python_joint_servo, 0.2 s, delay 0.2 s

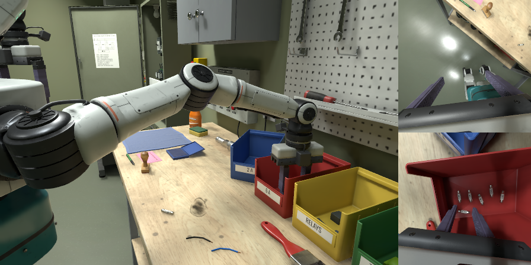R joints 103 17 126 46 51 73 97, 522 -571 31, -1 -1 -100, 50 -87 0, 47. L joints 126 41 -81 115 -50 106 -98, 301 150 294, 0 0 -100, 0 -100 0, 128. Torso joints 386. Camera -202 -572 442, 89 35 -29, 37 -93 -1
right.servo_j([1.806, 0.299, 2.199, 0.806, 0.890, 1.267, 1.698])
right.gripper.move(0.047)
left.servo_j([2.205, 0.718, -1.413, 2.010, -0.869, 1.846, -1.708])
left.gripper.move(0.128)
torso.move(0.386)

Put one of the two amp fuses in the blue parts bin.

right.servo_j([1.833, 0.292, 2.194, 0.828, 0.887, 1.276, 1.672])
left.servo_j([2.205, 0.720, -1.413, 2.011, -0.869, 1.846, -1.708])
